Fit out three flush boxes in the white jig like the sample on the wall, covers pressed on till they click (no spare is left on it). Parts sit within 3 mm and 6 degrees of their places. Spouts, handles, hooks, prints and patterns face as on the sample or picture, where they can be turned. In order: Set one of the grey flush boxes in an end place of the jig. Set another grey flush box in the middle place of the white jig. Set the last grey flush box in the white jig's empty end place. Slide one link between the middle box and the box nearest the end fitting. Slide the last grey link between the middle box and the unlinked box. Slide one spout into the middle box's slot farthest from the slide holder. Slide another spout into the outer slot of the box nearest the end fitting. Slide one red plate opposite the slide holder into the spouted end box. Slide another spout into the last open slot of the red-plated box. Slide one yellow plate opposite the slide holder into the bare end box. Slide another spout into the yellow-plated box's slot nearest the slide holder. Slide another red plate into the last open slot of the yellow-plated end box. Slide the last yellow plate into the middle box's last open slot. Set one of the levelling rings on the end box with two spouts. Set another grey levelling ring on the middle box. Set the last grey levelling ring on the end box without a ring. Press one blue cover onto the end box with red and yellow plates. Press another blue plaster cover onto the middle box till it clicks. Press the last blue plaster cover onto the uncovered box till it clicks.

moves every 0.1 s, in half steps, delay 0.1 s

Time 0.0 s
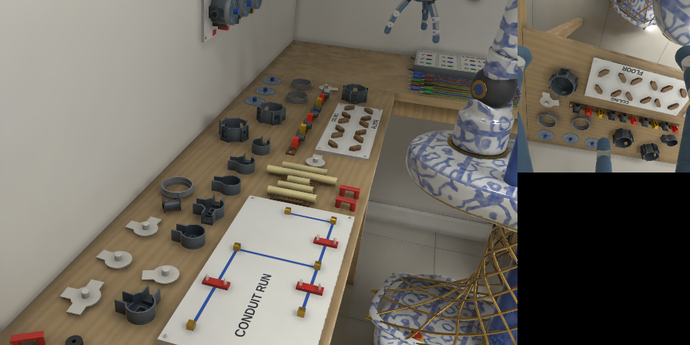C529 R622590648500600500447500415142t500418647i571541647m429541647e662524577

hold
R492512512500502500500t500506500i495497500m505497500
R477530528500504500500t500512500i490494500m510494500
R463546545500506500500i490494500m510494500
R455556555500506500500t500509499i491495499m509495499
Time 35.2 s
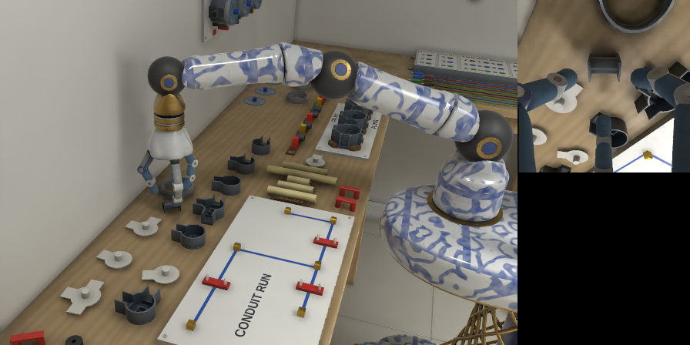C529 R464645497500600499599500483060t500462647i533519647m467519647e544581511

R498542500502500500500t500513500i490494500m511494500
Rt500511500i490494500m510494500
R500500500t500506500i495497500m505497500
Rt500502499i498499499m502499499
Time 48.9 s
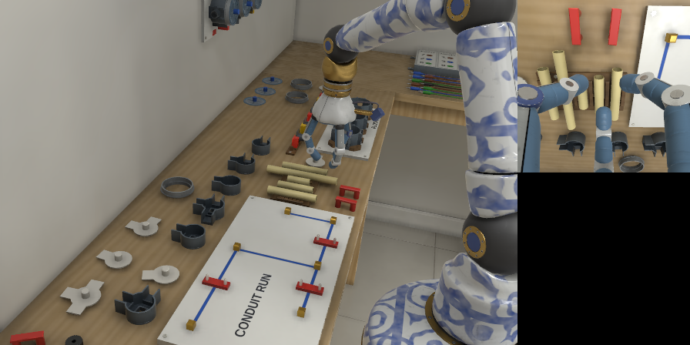C529 R545629516500600500426500432037t500474646i523513647m478513646e584532452

R429502419500510500500t500488500i510506500m489506500
R418502407500510500500
R413502402500510500500
R411502401500512500500
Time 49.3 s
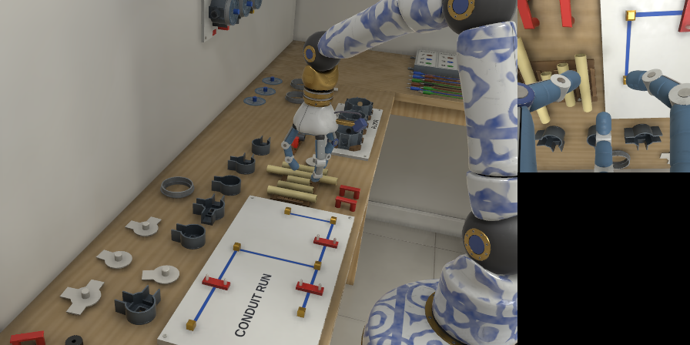C529 R532629500500600501422501437058t500463647i532518647m468518647e580530445

R410504399498512500500
R408504399498510500500
R411502401498510502500
R411502401500510502500
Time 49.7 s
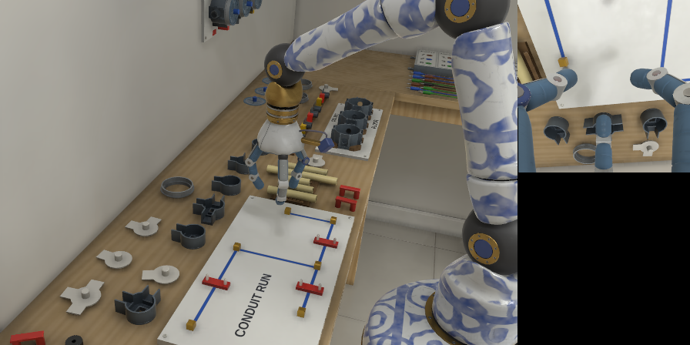C529 R513630478501600500418501443060t500462646i533519647m467519646e574530440

R410502399500512500500
R411504401498512500500
R411504401498512502500
R411504401498510502500
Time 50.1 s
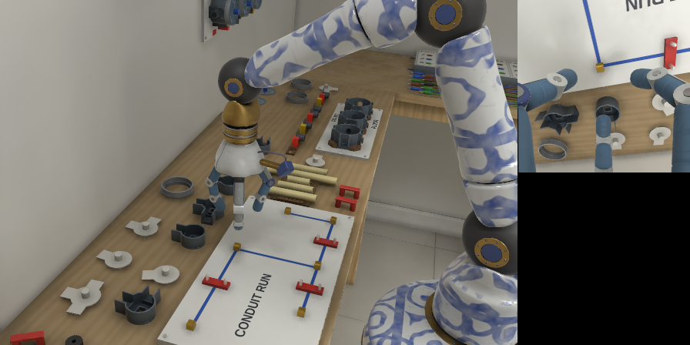C529 R495631457501600500413501451060t500462646i533519647m467519646e563533437

R411504401500510502500
R411504401500510502500
R410502399498512502500
R411502401498512500500
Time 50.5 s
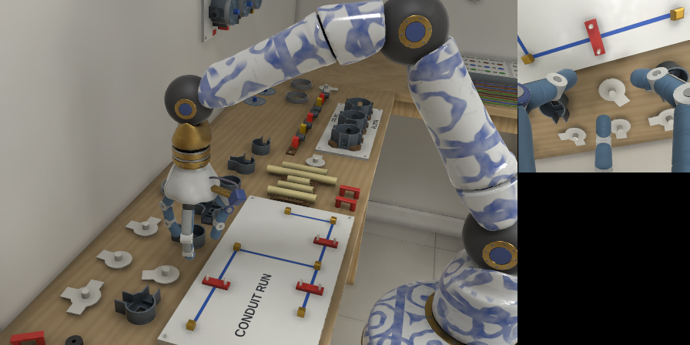C529 R476632435501600501409501458060t500462646i533519647m467519646e550540432

R413504402498510500500
R413504402500510502500
R411504401500510502500
R411506401500510502500
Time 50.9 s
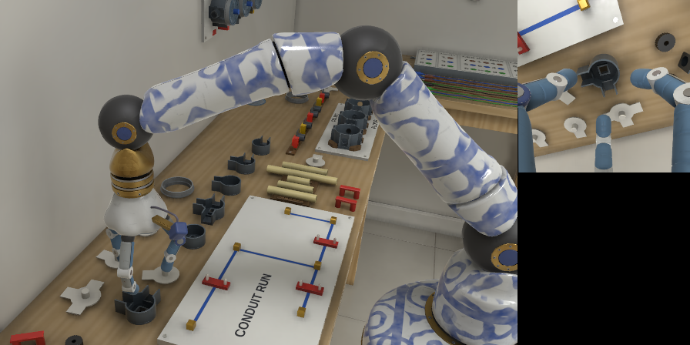C529 R458632414501600500406501465060t500462646i533519647m467519646e534553422

R414516406498510502500
R424530416498510502500
R449548444
R473554471500502502500
